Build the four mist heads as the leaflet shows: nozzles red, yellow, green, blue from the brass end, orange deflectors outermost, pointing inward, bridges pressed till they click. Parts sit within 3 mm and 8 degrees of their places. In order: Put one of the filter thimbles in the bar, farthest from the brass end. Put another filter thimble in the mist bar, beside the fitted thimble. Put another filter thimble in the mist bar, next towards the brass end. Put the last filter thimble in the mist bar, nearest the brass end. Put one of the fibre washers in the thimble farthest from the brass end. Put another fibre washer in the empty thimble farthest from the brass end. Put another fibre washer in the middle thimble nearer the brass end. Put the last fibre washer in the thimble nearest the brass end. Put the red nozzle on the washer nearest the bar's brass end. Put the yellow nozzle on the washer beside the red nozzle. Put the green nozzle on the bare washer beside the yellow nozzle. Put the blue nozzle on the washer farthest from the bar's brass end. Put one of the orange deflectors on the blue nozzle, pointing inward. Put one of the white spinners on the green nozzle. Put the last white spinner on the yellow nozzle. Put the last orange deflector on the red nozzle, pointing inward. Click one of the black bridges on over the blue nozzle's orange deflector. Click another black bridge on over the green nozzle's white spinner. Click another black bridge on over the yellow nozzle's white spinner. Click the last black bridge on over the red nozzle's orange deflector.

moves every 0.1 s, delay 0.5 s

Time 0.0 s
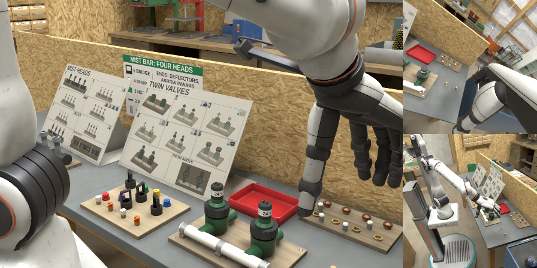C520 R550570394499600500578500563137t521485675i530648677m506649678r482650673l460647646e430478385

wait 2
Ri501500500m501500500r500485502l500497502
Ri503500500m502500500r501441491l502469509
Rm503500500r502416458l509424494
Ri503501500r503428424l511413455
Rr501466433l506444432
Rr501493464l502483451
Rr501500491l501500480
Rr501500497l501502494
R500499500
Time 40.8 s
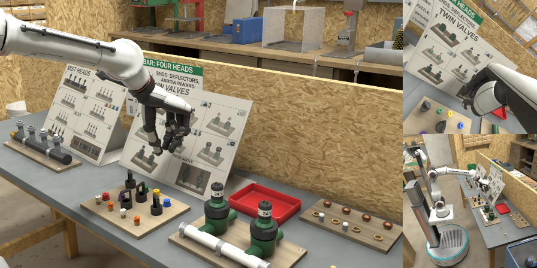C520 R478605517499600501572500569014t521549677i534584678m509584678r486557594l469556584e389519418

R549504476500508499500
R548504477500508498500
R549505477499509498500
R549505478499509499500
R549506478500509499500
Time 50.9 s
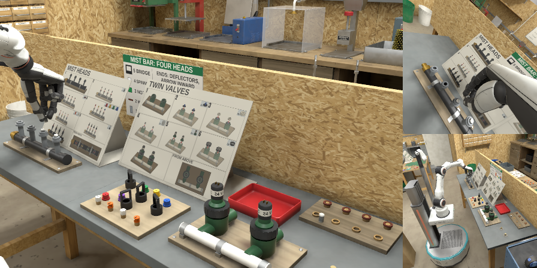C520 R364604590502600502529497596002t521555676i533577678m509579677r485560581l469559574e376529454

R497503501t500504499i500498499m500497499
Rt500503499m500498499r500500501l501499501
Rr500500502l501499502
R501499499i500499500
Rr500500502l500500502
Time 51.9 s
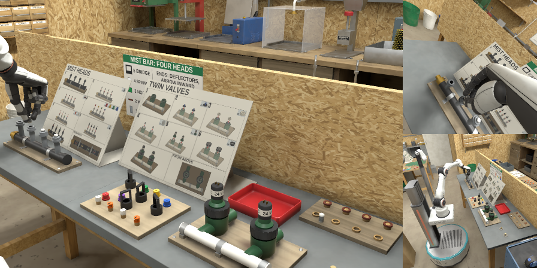C520 R350608600501600503528496596002t521555676i534577678m509579677r486560584l469558576e371536464

hold
hold
hold
hold
hold
R500502499501500502500
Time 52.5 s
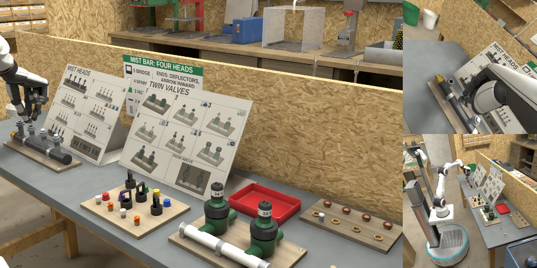C520 R351609599501600503528496596002t521555676i534577678m509579677r486560584l469558577e371536464

R501506499501500504500
R501507499501500503500
R501507499
R500506499
R501505499
R500503499
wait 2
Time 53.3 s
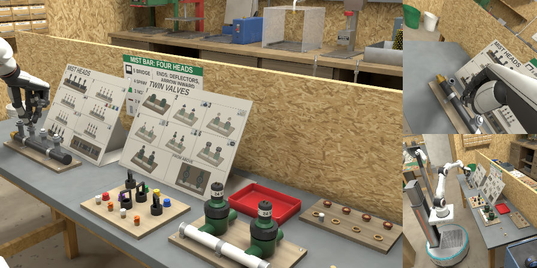C520 R351612599498600504528496596002t521555676i534577678m509579677r486560584l469558577e372535463

hold
Rt500502500m500499500
Rt500499500i500499500m500499500
Ri500501500m500501500
Rt500498500i500502500m500502500
Rt500498500i500504500m500503500
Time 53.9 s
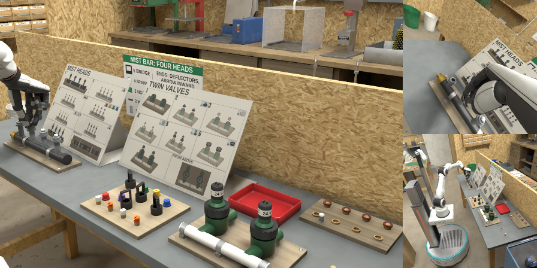C520 R351614600498600505528496596002t521555676i534577678m509579677r486560584l469558577e372536464

Rt500497500i500504500m500504500
Rm500505501
R501499499m500505501
hold
hold
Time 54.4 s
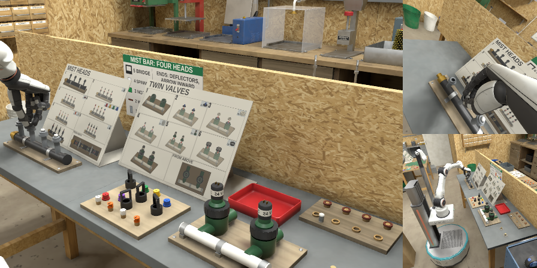C520 R350614599498600505528496596006t521552677i534579678m509579677r486560584l469558577e371536464

Ri500502500m500499500r500499502l500499502
Rr500500503
Rt500499500r500500503l500500504
Rr500500503l501500502
Rr500500503l501500502
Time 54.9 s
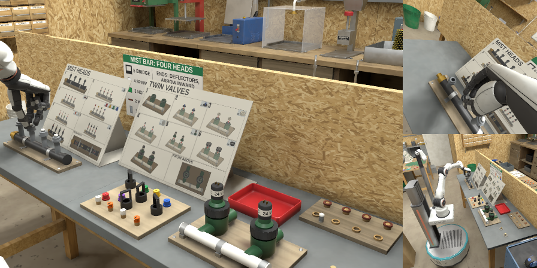C520 R351614599498600504528496596012t521550676i534582678m509585678r486559584l469558577e372536463

R500494499m501499500r500500503l501500502
R501486498r500499502l501500502
R510481490r500499502l500499502
R524482477r500499502
R536486468500501500500r500499502l500499501
R541489464500502500500r500499502l501499501
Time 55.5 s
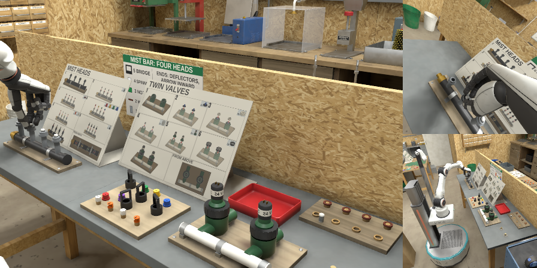C520 R351614599498600504528496596014t521549676i534584678m509584678r486559589l469557581e372536463

R542493465499503500500l501500501
R543495465499503500500l501500501
R544496465499504500500
R544497466498506500500
R544498468498506499500
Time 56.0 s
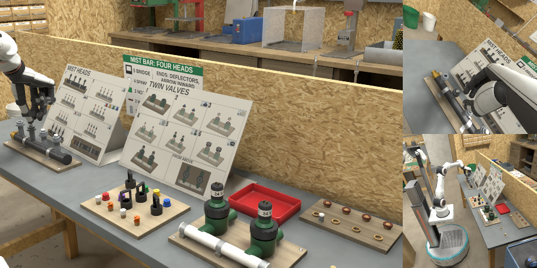C520 R362606589498600505529495596013t521549676i534584678m509583678r486558593l469556583e378527449

R545498468498506499500
R546498467499506499500
R546499468499506499500
R546500469498506499500
R547500470498506499500
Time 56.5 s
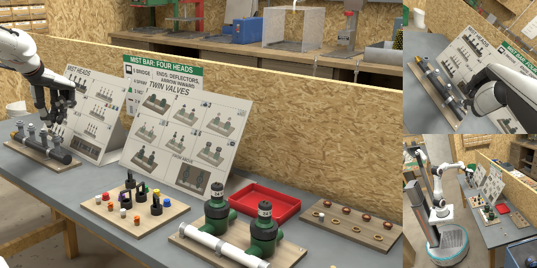C520 R385604570497600505537496593013t521549676i534584678m509583678r486557594l470556584e383521431

R547500471499506500500
R548500470499506499500
R548500470498506499500
R547500471498506499500
R548501472499505499500
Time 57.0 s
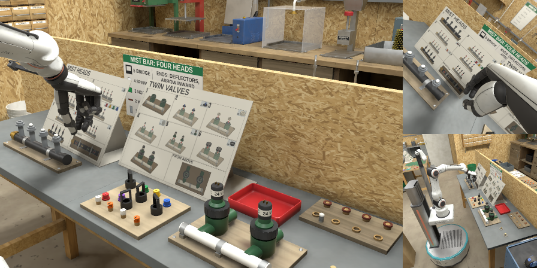C520 R410603553498600504547497588013t521549676i534584678m509583678r486557594l470556584e384519417

R549501473499506499500
R549501473499506499500
R550502473499506499500
R550503474499506499500
R549503475499506499500
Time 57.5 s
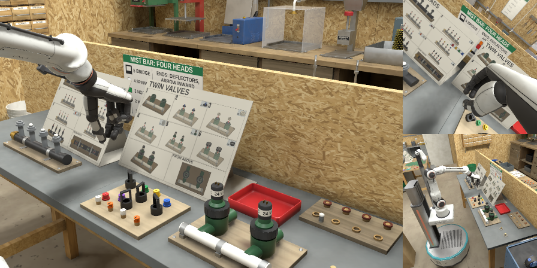C520 R435604537498600504556498583013t521549676i534584678m509583678r486557594l470556584e382519411

R549502475499506499500
R551502475499506499500
R550503476499506499500
R550504476499506498500
R550504477499506498500
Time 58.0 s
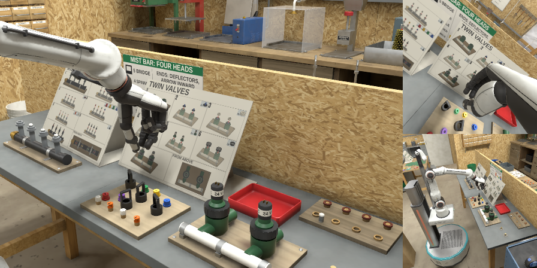C520 R462605522498600503564499576013t521549676i534584678m509583678r486557594l470556584e383519413

R550504478499506499500
R551504478499506499500
R551505479499506499500
R551505480499506499500
R550506480499506498500
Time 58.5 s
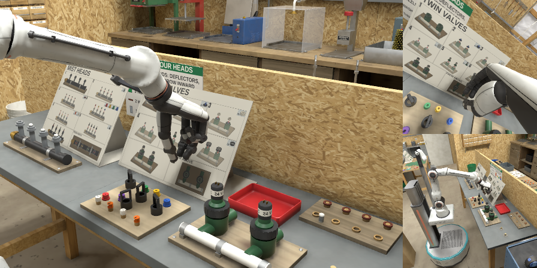C520 R489607509498600503572499569013t521549676i534584678m509583678r486557594l470556584e392519419

R551506481499506498500
R551506482500506498500
R551507482500506498500
R551508483500506499500
R551509484500505499500
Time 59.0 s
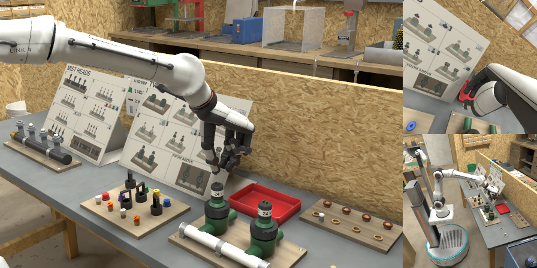C520 R517610497498600501579501561013t521549676i534584678m509583678r486557594l470556584e408523425

R551511485499504498500
R549512486500503498500
R547514488500502498500
R540516490
R529516495
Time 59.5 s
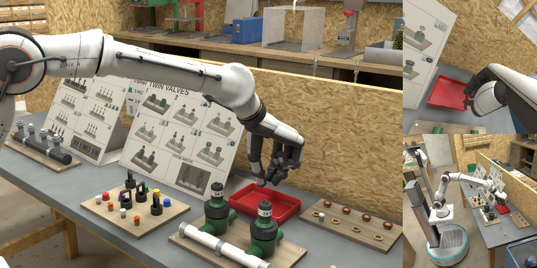C520 R545614487498600501585502552013t521549676i534584678m509583678r486557594l470556584e428532429

R516513498
R506508500
R502504501
hold
R499500501
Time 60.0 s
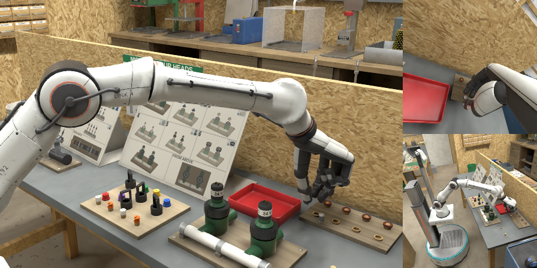C520 R569622479498600500587502549013t521549676i534584678m509583678r486557594l470556584e446547430

hold
hold
hold
hold
R498498501
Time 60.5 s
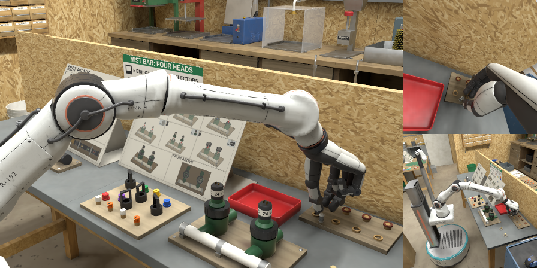C520 R573626479499600500587501549013t521549676i534584678m509583678r486557594l470556584e448549430

R497498501
hold
R499499500
hold
hold
hold
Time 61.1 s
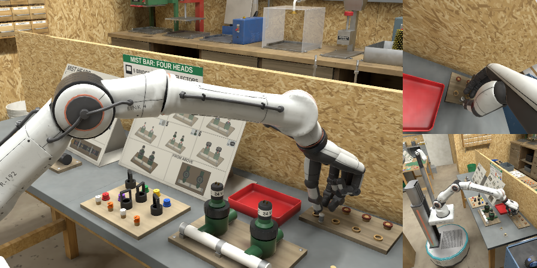C520 R572626479499600500587500549013t521549676i534584678m509583678r486557594l470556584e447548431

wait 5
R498505502
R497511503
R497513503
R498510501
R499507500
R499505499
hold
